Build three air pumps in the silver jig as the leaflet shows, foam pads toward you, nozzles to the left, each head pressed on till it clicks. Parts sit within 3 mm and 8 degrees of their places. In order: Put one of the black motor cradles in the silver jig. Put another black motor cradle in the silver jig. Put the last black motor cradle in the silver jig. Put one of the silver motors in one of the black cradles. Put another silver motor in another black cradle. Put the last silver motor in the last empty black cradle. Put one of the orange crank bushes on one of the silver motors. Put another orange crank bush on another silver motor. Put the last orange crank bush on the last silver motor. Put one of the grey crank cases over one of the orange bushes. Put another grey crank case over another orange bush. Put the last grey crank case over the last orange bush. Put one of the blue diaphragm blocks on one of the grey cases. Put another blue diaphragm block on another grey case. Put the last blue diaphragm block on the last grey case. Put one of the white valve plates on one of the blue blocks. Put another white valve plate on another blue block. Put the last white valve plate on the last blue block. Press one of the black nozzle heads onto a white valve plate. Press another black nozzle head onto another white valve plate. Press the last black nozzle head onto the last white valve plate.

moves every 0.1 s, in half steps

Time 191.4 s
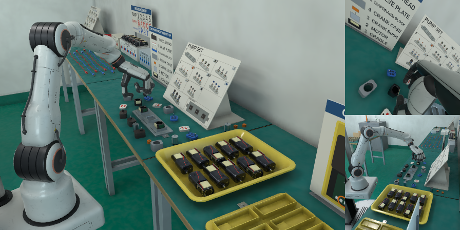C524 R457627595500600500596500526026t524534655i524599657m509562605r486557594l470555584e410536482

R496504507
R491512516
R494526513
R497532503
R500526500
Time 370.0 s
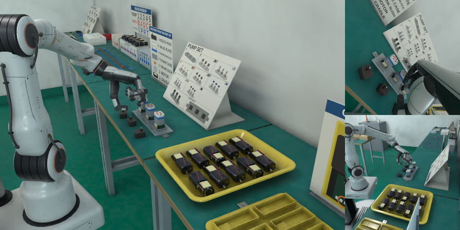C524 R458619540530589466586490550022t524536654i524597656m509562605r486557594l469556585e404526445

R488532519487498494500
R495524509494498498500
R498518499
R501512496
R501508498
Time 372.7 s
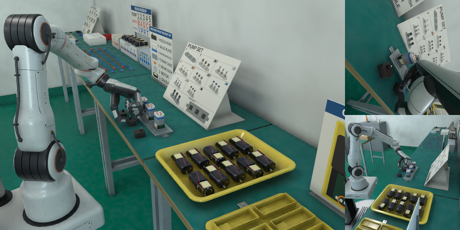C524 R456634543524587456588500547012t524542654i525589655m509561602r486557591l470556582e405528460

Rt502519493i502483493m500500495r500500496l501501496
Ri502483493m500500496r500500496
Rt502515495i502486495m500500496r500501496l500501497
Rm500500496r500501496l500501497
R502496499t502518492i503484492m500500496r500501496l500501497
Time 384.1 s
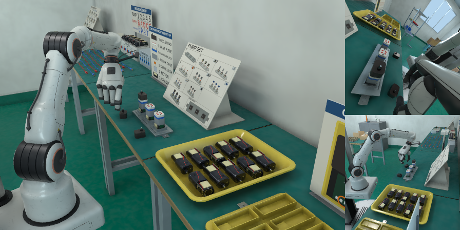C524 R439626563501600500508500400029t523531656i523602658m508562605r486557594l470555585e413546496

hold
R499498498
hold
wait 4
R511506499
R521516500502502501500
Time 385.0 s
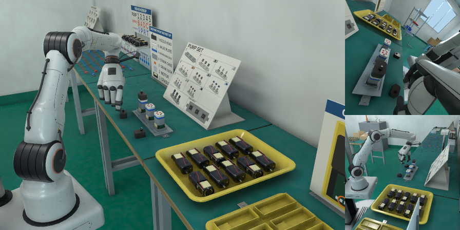C524 R440628564501600500508500400029t523531656i523602658m508562605r486557594l470555585e413546496

R519526499
R509530498
R501526498
R499514498
R499504496
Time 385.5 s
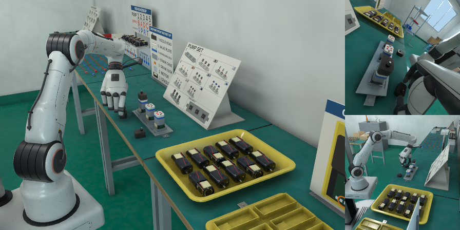C524 R442634564500600500508500400029t523531656i523602658m508562605r486557594l470555585e415547498

hold
R501498498
Rt500502499i500498499
Rt501505499i501496499
hold
Ri500496499
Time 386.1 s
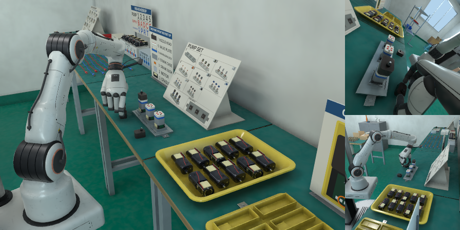C524 R442634564500600500508500400024t524535655i524598657m508562605r486557594l470555585e415547497

Rt500505500i500494500
hold
Rt500502499i501497499
Rt501509496i502490495m500500497r500501497l500501497
Rt501517493i503483492m501500495r500500496l501500496
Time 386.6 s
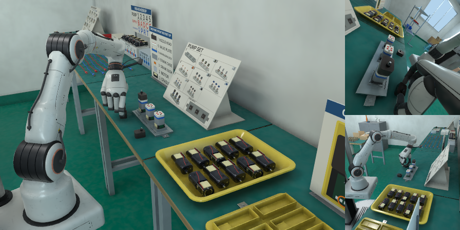C524 R442634564500600500508500400019t524538655i524595656m508562603r486557592l470556583e415547497

Rt502520492i503481491r500500496l501501496
Rt502521492i503480491m500500495r500500496l501501496
Rm500500496r500500496l501501496
Rm500500496r500501496
Rm500500496r500501496l500501497
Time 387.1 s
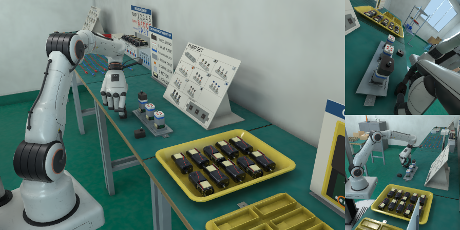C524 R442634564500600500508500400019t524538655i524595656m509562596r486557586l470557577e415547497

Rm500500496r500501496l500501497
R501494498m500500496r499501496l500501497
R501478496m500501496r499501497l500501497
R505458489500498500500
R522442473502492501500m500502498r500502498l500501499
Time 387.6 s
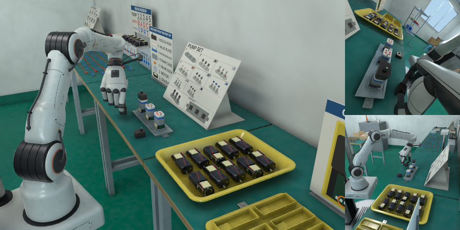C524 R443628562500600501509501400020t524538655i524594656m509563590r486559581l469559573e415546496

R538438457502488501500
R550440444502486501500
R558446438500484500500
R565450436500482500500
R567456434498482499500
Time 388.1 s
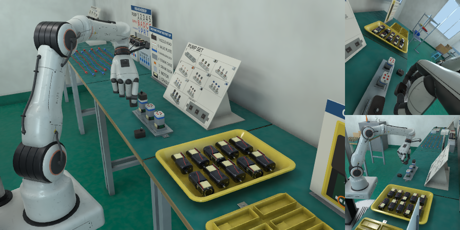C524 R459613547499600504524504403020t524538655i524594656m509564589r486560580l469559572e415536480

R571464435498482499500
R575474436498482499500
R581484438498482499500
R581494443498484499500
R568500453499486498500
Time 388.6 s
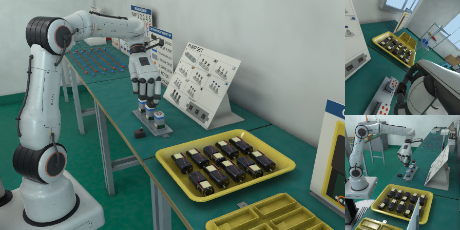C524 R480608531497600503540504408020t524538655i524594656m509564589r486560580l469559572e416531467

R549502467499490498500
R526508481
R508514494
R501514498
R499508498t502522490i503482492r499501499
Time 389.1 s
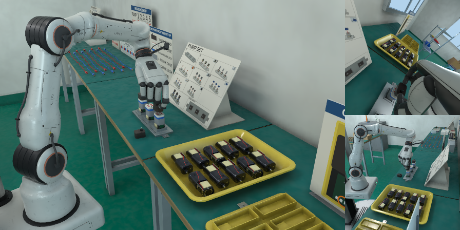C524 R485611528498600502543503410020t524538656i524593656m509564589r486560580l469559572e417530465

hold
hold
hold
R501500498507500490500
R499502496512500481500
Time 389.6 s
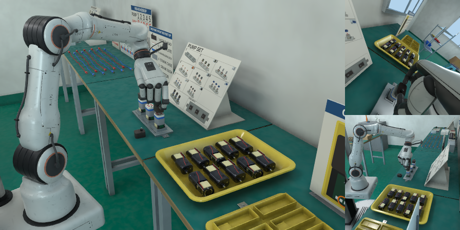C524 R485612528503600506543504410020t524538656i524594656m509564589r485561579l469559572e416530464

R497504495510500486500
R499506498504500495500
R501510498
R501514498
R501510498
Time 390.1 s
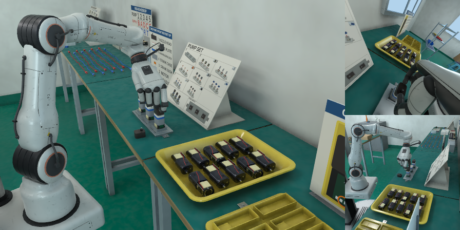C524 R485614528507599508543504410020t524538655i524594656m509564589r485561579l469559572e414529461

hold
hold
R501508498
R501516498
R499518498
R499520498
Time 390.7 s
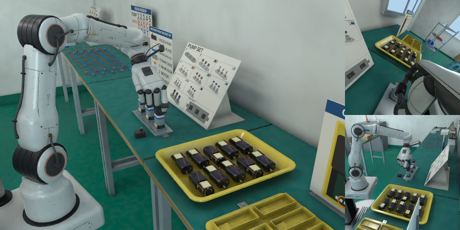C524 R485615528508599509543504410020t524537655i524594655m509564589r485561579l469559572e414529461

hold
Rt502521492i503481492
R499510498
R499500498
R499492498
R501486498
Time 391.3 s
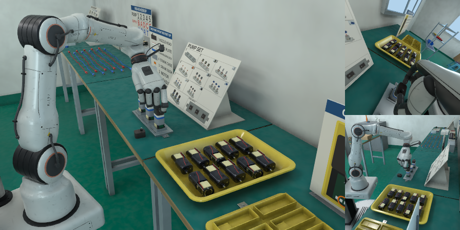C524 R485614528507599508543504410020t524537655i524594655m509564589r485561579l469559572e414529461

R501484498
hold
hold
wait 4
R499504498
R499510498
